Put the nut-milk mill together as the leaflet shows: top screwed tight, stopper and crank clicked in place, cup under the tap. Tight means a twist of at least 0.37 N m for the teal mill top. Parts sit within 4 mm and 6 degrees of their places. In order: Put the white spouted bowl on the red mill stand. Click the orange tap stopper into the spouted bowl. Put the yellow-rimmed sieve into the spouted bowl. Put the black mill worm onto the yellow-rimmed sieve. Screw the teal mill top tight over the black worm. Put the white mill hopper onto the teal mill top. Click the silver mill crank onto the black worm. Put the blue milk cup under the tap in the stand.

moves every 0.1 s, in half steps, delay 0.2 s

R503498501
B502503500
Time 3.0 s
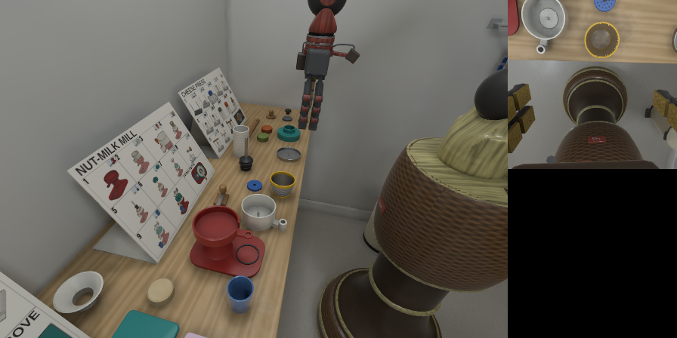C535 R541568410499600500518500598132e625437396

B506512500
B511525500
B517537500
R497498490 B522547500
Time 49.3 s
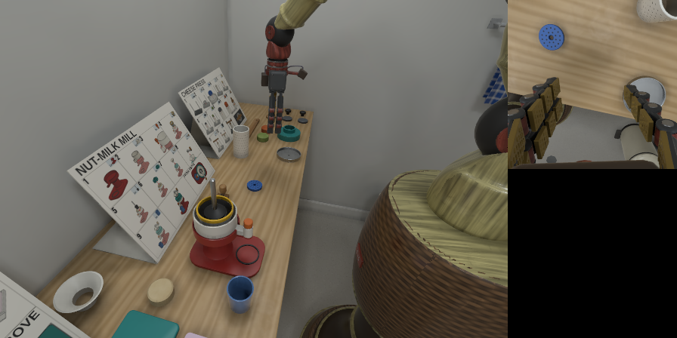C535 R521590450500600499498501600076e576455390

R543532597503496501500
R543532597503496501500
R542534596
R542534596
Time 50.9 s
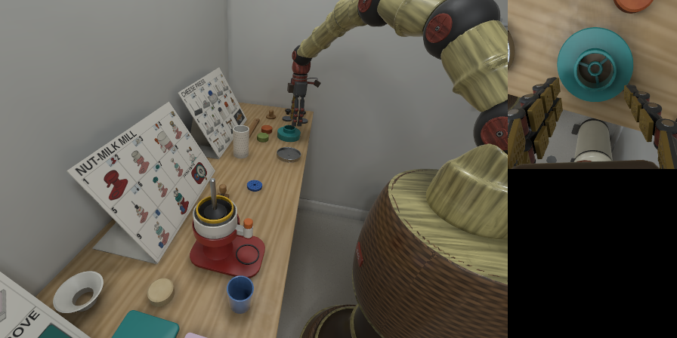C535 R553618526500600499491501600076e585500439

hold
hold
hold
hold
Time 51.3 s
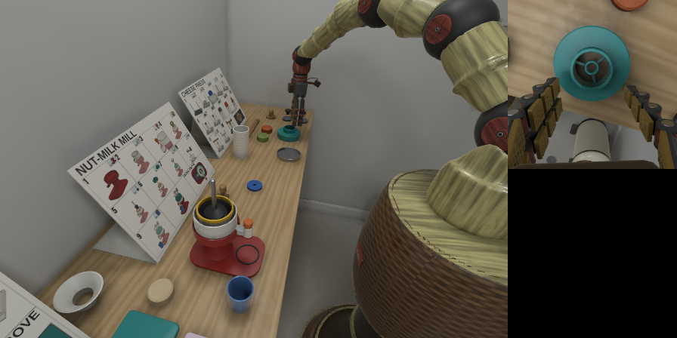C535 R554619528500600500491500600076e585501440

R500496496
hold
hold
R503496496
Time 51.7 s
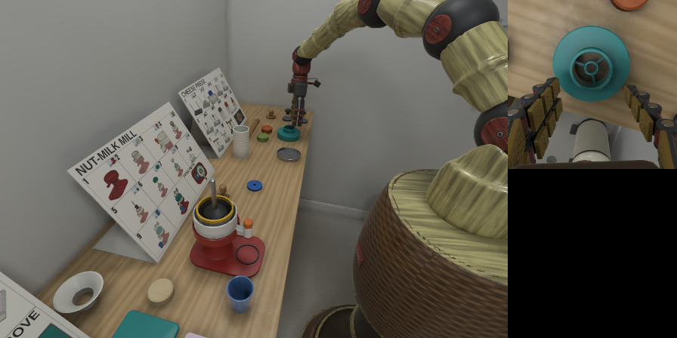C535 R553619528500600500491500600076e585501440

hold
R496502497
R485510497
R477524494
R477536494
R484538495500498500487
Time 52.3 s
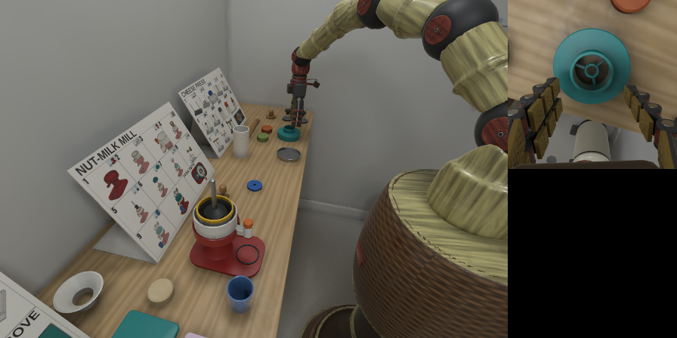C535 R552620527500600500491500600076e584502440

R494528497
R500514500503500501474
R504504498
R503498496
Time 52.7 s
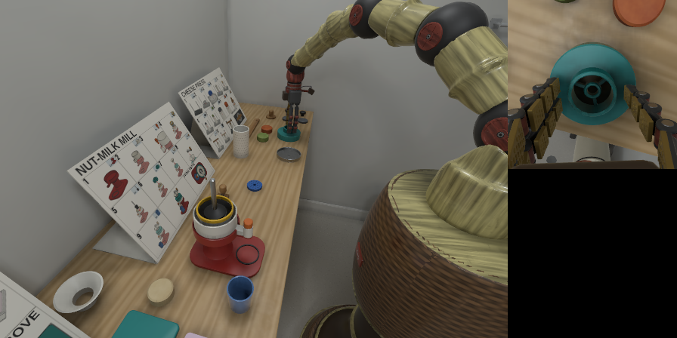C535 R548628527501600499490501599076e581508441

R501496497500500500500
hold
hold
hold
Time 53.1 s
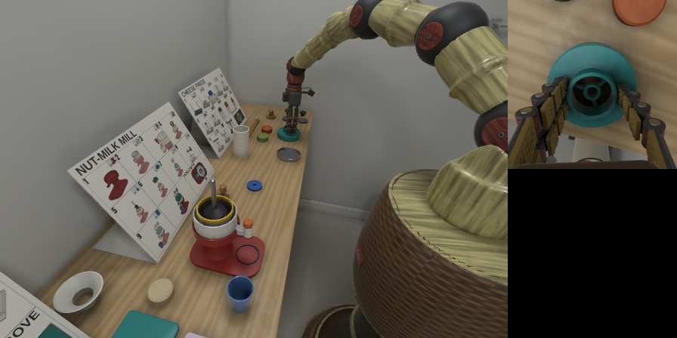C535 R548629527500600500491500600056e581508441

hold
hold
R502474495500496500500
R499450489500492500500
R490424469500480500500
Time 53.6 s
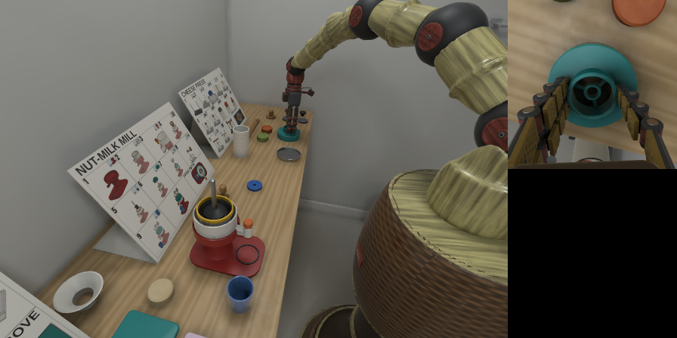C535 R548629527500600500491500600056e581508441

R482418441498470501500
R475420423500462500500
R472430413498460501500
R469440408497460499500
